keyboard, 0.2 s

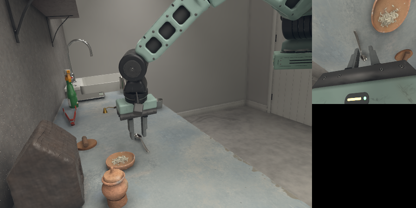R -81 265 596, -8 98 19, -93 -1 -37, 28. Camera 316, -3 28 96, 100 9 0

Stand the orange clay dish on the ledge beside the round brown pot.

> a18 r5 s32 k5 e8 l1 z40
